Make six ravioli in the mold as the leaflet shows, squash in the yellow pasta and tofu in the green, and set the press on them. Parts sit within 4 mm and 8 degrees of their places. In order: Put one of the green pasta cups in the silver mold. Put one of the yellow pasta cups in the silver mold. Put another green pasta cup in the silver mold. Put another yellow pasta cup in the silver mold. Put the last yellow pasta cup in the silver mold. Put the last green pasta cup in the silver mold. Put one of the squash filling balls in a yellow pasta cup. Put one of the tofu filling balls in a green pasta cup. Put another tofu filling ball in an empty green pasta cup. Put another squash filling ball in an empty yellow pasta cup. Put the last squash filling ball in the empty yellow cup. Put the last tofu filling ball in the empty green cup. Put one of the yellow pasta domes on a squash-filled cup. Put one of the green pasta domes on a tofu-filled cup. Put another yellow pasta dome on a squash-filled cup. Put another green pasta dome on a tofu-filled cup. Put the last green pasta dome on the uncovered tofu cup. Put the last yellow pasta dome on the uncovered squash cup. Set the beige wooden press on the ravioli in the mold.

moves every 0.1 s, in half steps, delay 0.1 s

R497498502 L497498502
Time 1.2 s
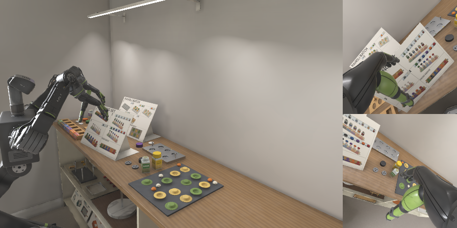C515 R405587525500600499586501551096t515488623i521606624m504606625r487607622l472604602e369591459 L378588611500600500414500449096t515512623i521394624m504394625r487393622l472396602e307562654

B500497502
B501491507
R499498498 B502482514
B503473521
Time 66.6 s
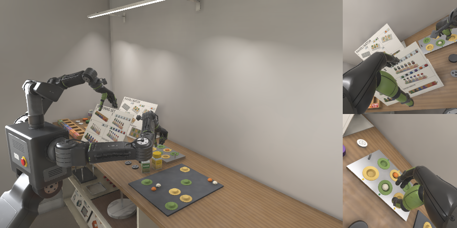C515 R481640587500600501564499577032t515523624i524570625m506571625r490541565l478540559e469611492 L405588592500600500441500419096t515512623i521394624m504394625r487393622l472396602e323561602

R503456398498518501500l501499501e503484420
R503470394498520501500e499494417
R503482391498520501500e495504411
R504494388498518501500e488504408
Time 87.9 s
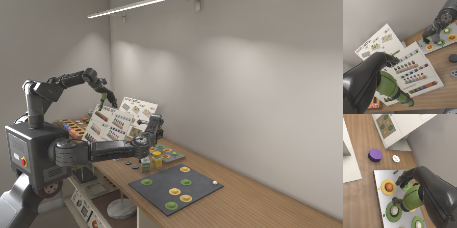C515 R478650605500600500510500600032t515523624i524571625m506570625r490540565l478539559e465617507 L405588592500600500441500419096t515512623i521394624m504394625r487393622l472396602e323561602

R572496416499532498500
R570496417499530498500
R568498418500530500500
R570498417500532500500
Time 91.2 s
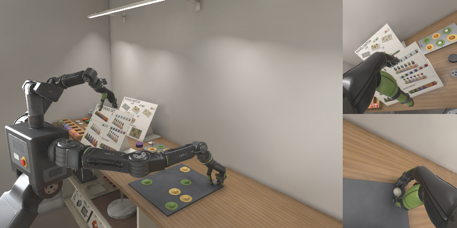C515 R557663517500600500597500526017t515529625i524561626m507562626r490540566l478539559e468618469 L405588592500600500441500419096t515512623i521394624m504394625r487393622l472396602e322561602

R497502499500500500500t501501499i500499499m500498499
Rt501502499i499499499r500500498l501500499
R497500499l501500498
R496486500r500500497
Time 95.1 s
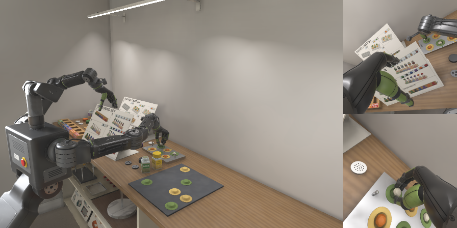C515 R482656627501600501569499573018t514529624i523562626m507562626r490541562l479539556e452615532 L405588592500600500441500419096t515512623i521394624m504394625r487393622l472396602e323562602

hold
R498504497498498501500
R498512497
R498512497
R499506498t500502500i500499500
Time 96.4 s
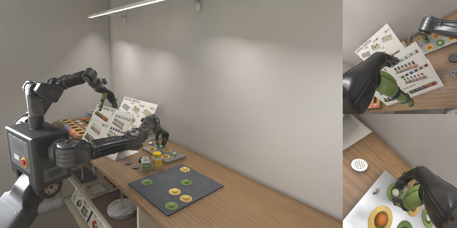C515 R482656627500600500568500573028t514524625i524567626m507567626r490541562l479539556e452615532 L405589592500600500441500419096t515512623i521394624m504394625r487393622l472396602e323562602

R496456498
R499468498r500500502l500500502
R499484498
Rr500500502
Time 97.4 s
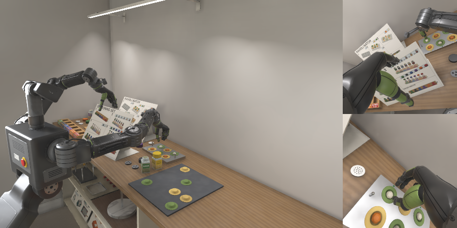C515 R482649626500600500568500573032t515521626i523574627m505561621r490540566l478539559e451612533 L405588592500600500441500419096t515512623i521394624m504394625r487393622l472396602e323562602

Rt500468498i495529498m501482459
Rt500477496i494520496m501492465
Rt500488497m501498483
Rm500499494
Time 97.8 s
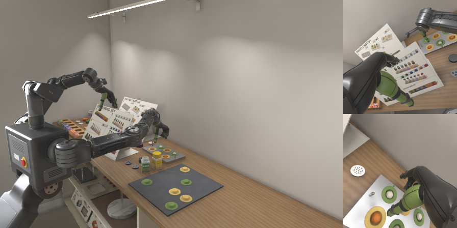C515 R482649626500600500568500573067t515491624i517603625m506543579r490540566l478539559e451612533 L405588592500600500441500419096t515512623i521394624m504394625r487393622l472396602e323562602

Rm500500497
R500498496t500510501i499495501
R507498481t500512501i499489501
R516500461500502500500t500513501i499485500
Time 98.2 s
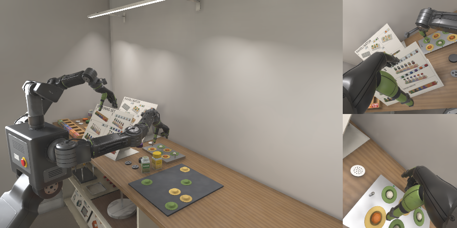C515 R483649626500600500568500573064t515493624i515602625m506543575r490540566l478539559e452612531 L405588592500600500441500419096t515512623i521394624m504394625r487393622l472396602e323562602

R530504433500506500500t500510496i500487494e544500439
R542508411500508500500t500511490i500488488
R549508399500508500500t500507491i500495492
R550510396500508500500t500502495i500497493
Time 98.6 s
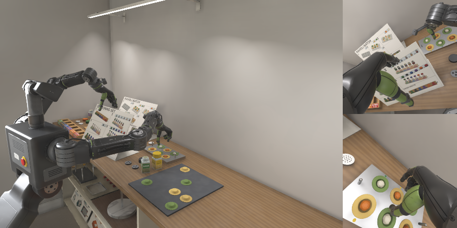C515 R490651611501600500571500570039t515509618i515583617m506543575r490540566l478539559e463613514 L405588592500600500441500419096t515512623i521394624m504394625r487393622l472396602e323561602

R549506399500508500500t500502498i500500499
R549508399500508500500t500503499i500498500m500500498r500501499l501500499
R547508399498508501500t500502496i500500499m500501500r500501500l501500501
R547508399498508501500t500501499i500498499m500500499r500500499l501500500e512502416
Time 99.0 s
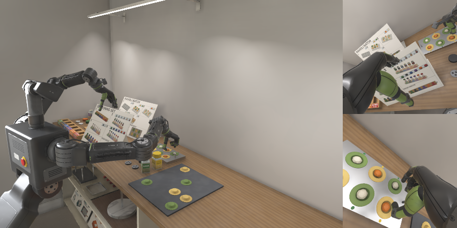C515 R502654589501600500575499566036t515512615i515582614m506543574r490540565l479539559e468616494 L406588592500600500441500419096t515512623i521394624m504394625r487393622l472396602e323561602

R549508399500508500500m500500498r500500499l500500499e507500415
R549508399500508500500t500500499i500501500m500500501r500500501l500500501e502502422
R549512399498508501500m500500501l500500501
R545512404500508500500
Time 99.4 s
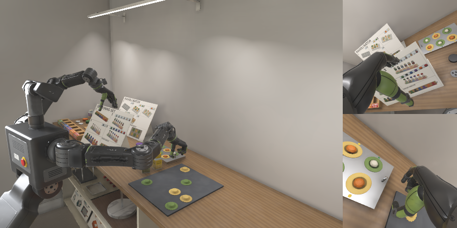C515 R513656567500600500579500561035t515512613i515581613m506544573r490540566l479539559e469617477 L405588592500600500441500419096t515512623i521394624m504394625r487393622l472396602e323561602

R535514425500506500500
R524512449500504500500
R512506474
hold
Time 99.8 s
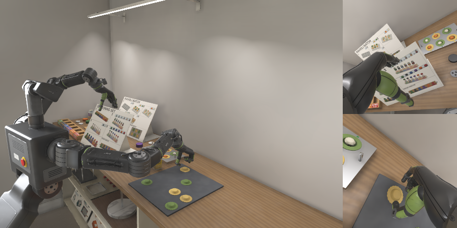C515 R520660553500600500582500558035t515512612i515582613m506544574r490541566l479539560e468618468 L406588592500600500441500419096t515512623i521394624m504394625r487393622l472396602e323561602

hold
hold
hold
hold
R497510499
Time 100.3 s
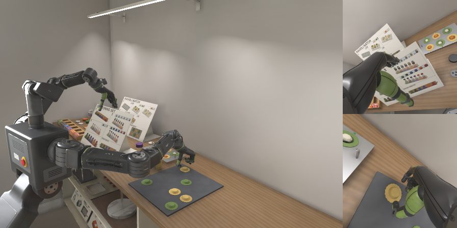C515 R521660552500600500582500558035t515512612i515582613m506544574r490541566l479539560e468618468 L405588592500600500441500419096t515512623i521394624m504394625r487393622l472396602e323561602

R497522502
R496526500
R497522499
R499518498
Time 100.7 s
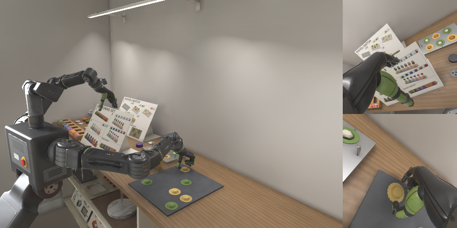C515 R520665553500600500582500558035t515512612i515582613m506544574r490541566l479539560e468619468 L406588592500600500441500419096t515512623i521394624m504394625r487393622l472396602e323561602

R497512499t501504495i501495495
R497510499
R497510499t501504496i501496496
R497506499t499500500i500501500
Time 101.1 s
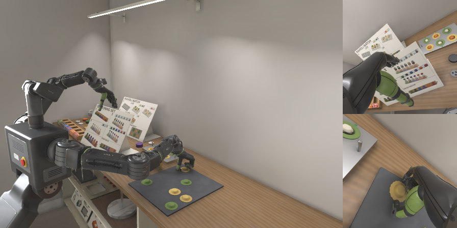C515 R520667553500600500582500558031t516515608i516578608m506544574r490541566l479539560e468620468 L405588592500600500441500419096t515512623i521394624m504394625r487393622l472396602e323561602

Rt500502500i500498500m500500499r500500499l500500499
Rt500504500i500496500m500500497r500500497l500500497
hold
Rm500500497r500500497
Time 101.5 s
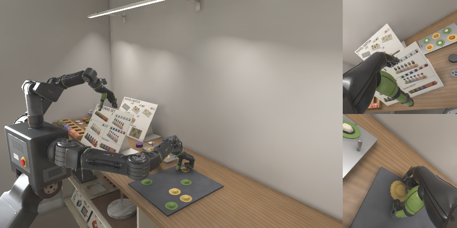C515 R520668553500600500582500558030t516516607i516578608m506544572r490541564l479539557e468620468 L405588592500600500441500419096t515512623i521394624m504394625r487393622l472396602e323561602

Rm500500497r500500497l501500498
R497500499
R497494499m500500497r500500497l500501498
R498486501m500500497r499500497l500500498
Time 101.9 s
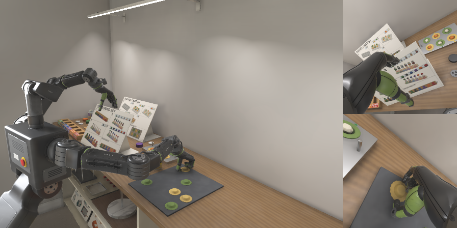C515 R520667552500600500582500558030t516516608i516578608m506544568r491540561l479540555e468620468 L406589592500600500441500419096t515512623i521394624m504394625r487393622l472396602e323561602

R497478499
R496464500m500501497r500501498l500501498
R493454504500502500500
R483444530e506482527
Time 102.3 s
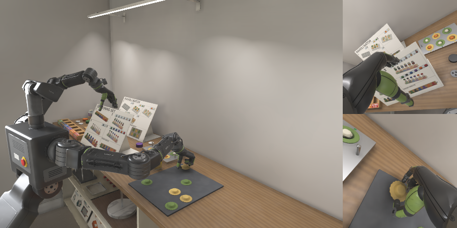C515 R520661553500600500582500557030t516516608i516578609m506545565r490541558l479541553e468618468 L405588592500600500441500419096t515512623i521394624m504394625r487393622l472396602e323561602

R474442555500502500500r499501499e509478547
R464458580500502500500
R458482594500504500500
R456496597
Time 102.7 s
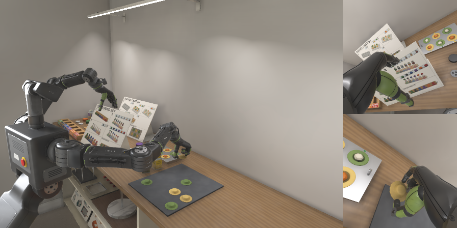C515 R513653569500600500583500556030t516516608i516578609m506545564r490542558l478541552e469615482 L405588592500600500441500419096t515512623i521394624m504394625r487393622l472396602e323561602

R456496597499504498500
R455496596
R453496597500502500500e483492592 Le502500499
R456496597502502499500e477490593
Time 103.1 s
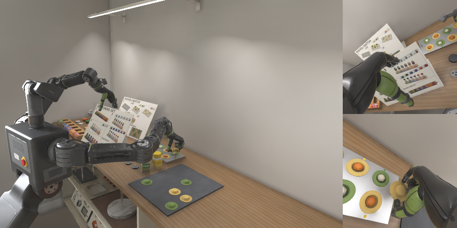C515 R504653590500600499584501554030t516516608i516578609m506545564r490542558l478541552e467615501 L405588592500600500441500419096t515512623i521394624m504394625r487393622l472396602e323561602

R456498597502504499500e469494596
R457512592e464502592
R460522583500502500500
R474534555
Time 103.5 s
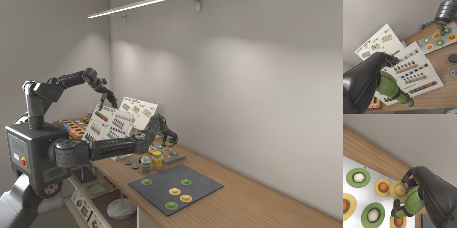C515 R495656611500600499585501552030t516516608i516578609m506545564r490542558l478541552e460614520 L405588592500600500441500419096t515512623i521394624m504394625r487393622l472396602e323561602

R486538526
R496522505502502499500
hold
hold
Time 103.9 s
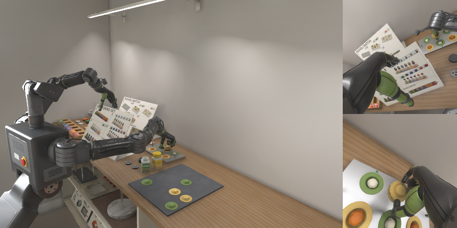C515 R494661613500600500586500551030t516516608i516578609m506545564r490542558l478541552e458617524 L405588592500600500441500419096t515512623i521394624m504394625r487393622l472396602e323561602

hold
R499506498
R500514496499500498500
R500512496
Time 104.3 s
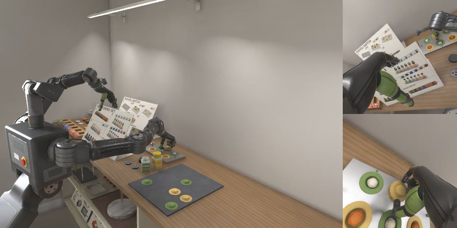C515 R494662613500600500586500551030t516516608i516578609m506545564r490542558l478541552e458618524 L405588592500600500441500419096t515512623i521394624m504394625r487393622l472396602e323561602

R497506499t500503499
Rt500501500i500499500
R497496499t500499502i500501502
R497494499t499497504i499503504
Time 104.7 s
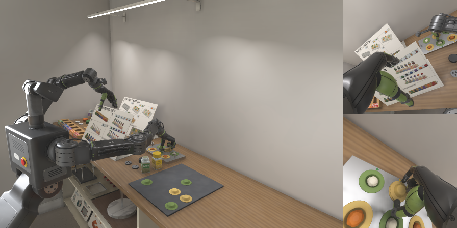C515 R494663613501600500586500551031t516516609i516579610m506545564r490542558l478541552e458618524 L405588592500600500441500419096t515512623i521394624m504394625r487393622l472396602e323561602

R497490499
R498478494i500501502
R505466482m500499503r500500502l500500502
R519466452502504499500t500499500i500501500m500500506r500499504l500500503
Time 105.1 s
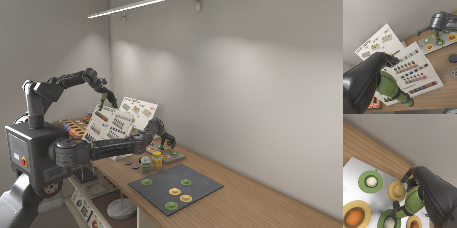C515 R495659611501600499586500551035t515513612i515581613m506544565r490542558l478541553e459617522 L405589592500600500441500419096t515512623i521394624m504394625r487393622l472396602e323561602

R531476423502508499500i500501500m500499507l500500503e535490432
R538488404500510500500m500500506l500500503e536494420
R539494399500508500500r500500502l501498503e530502414
R537498398498508501500m500500502r500500502l501498503e525504413
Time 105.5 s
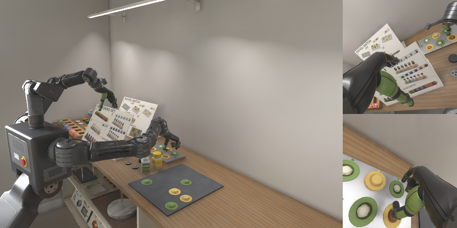C515 R504657590501600500589499545036t515512611i515582613m506544573r490541562l478540557e466616504 L406588592500600500441500419096t515512623i521394624m504394625r487393622l472396602e323561602

R535496399498508501500r500500502l501499503e517500413
R530496400500508500500m500500501r500500502e513500413
R529496398500508500500m500500501r500500502
R527498394498508501500
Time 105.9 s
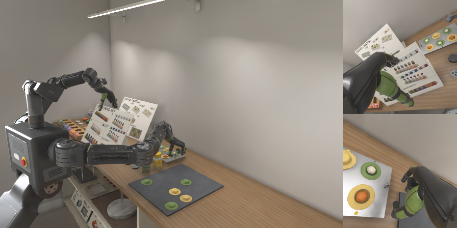C515 R511657571501600500592499540036t515512611i515582613m506544574r490541565l479539560e469616485 L405589592500600500441500419096t515512623i521394624m504394625r487393622l472396602e323561602

R524498394498508501500
R522498393500508500500
R518496395500508500500
R516496395500508500500
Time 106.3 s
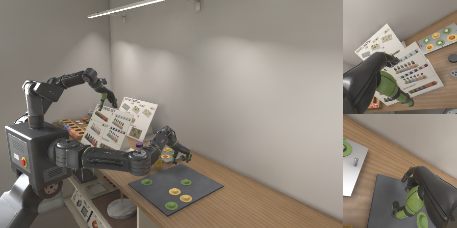C515 R517657545500600500594500534036t515512611i515582613m506544574r490541565l479539560e467616465 L406588592500600500441500419096t515512623i521394624m504394625r487393622l472396602e323561602

R514498393498508501500r500499501
R514498393498510501500
R512500400500508500500
R505508423500506500500
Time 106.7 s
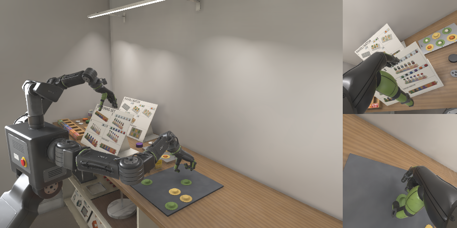C515 R520658523500600500596500528036t515512611i515582613m506544574r490540566l479539560e461616448 L405588592500600500441500419096t515512623i521394624m504394625r487393622l472396602e323561602

R504512450500506500500
R500508478
R498502494
R497498499
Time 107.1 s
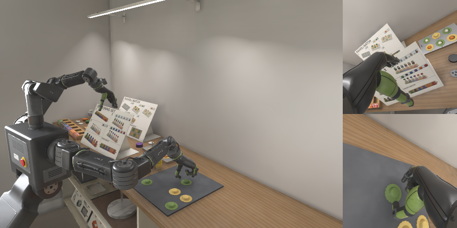C515 R521660519500600500597500526036t515512611i515582613m506544574r490540566l479539560e459616444 L405588592500600500441500419096t515512623i521394624m504394625r487393622l472396602e323561602

hold
R497500499
R498512501
R498522501
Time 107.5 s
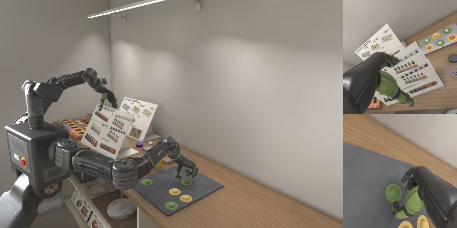C515 R521661518500600500597500526036t515512611i515582613m506544574r490540566l479539560e459616444 L405588592500600500441500419096t515512623i521394624m504394625r487393622l472396602e323561602

R498524501
R497522499
R497518499
R497512499t501505495i501495495
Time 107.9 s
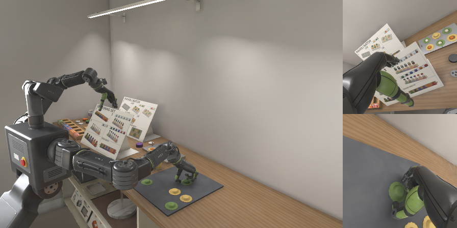C515 R521667519500600500597500526036t515512611i515581613m506544574r490540566l479539560e459616444 L405588592500600500441500419096t515512623i521394624m504394625r487393622l472396602e323561602

R497510499
R499510498
R500506500t501500500i499500500
Rt500502500i500497500m500500499r500501498l500500499
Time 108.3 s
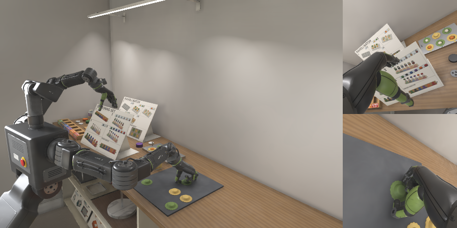C515 R521668518500600500597500526030t516516607i516579608m506544574r490540566l479539560e459616444 L405588592500600500441500419096t515512623i521394624m504394625r487393622l472396602e323561602

Rt500503500i501496500m500500497r500500497l500500497
Rl501500497
Rm500500497r500500497
Ri500496500m500500497r500500497l501501498
R498500501
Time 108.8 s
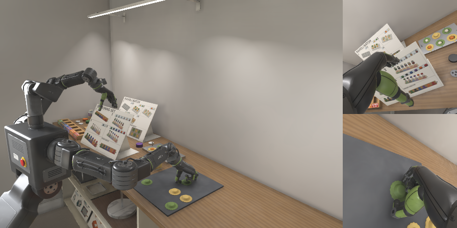C515 R521668518500600501597500526030t516516607i516579608m506544570r490540562l479540556e459616444 L405588592500600500441500419096t515512623i521394624m504394625r487393622l472396602e323561602

R497494499m500500497r500500497l500500498
R497488499m500500497l500500498
R497478499
R497462502t499504500m500500497r500501498l500501498
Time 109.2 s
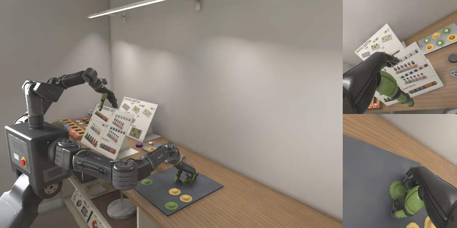C515 R521666518500600500597500526030t516516608i516578609m506544567r490540559l479540554e459616443 L406589592500600500441500419096t515512623i521394624m504394625r487393622l472396602e323561602

R495450508
R493442538
R491444570m500501499r500502499e527494556 Le502500499
R488462596
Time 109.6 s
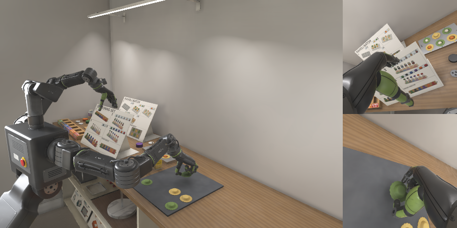C515 R520654529500600500597500526030t515516608i516578609m506544564r490542558l478541553e462615450 L405588592500600500441500419096t515512623i521394624m504394625r487393622l472396602e323561602

R484482605
R478496609
R472498608
R466498605
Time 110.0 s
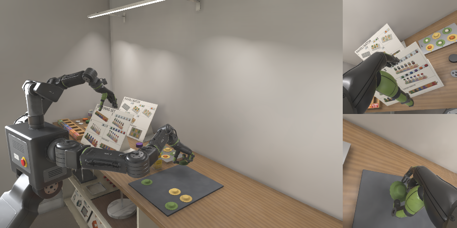C515 R516653549500600500597500526030t515516608i516578609m506545564r490542557l478541553e468615469 L406589592500600500441500419096t515512623i521394624m504394625r487393622l472396602e323561602

R458496605e511496591
R452496602e502494589
R447496598e495496589
R439498594e493500585
